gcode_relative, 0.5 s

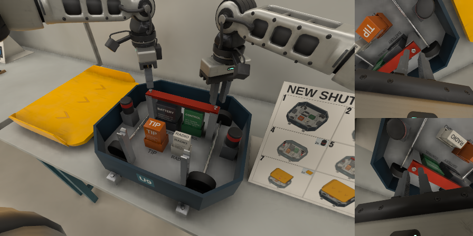R 504 45 194, 0 -1 -100, -64 77 0, 19. L 516 270 196, 0 0 -100, 82 57 0, 20. Base. Head 20 45. Camera 117 28 487, 67 24 -71, 34 -94 0

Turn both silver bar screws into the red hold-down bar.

T1 G91 G1 X-0.2 Y-0.4 Z-4.5 A0.0 B0.0 C1.5 S19.4
T2 G91 G1 X-0.9 Y-0.5 Z-3.6 A0.0 B0.0 C2.0 S20.5
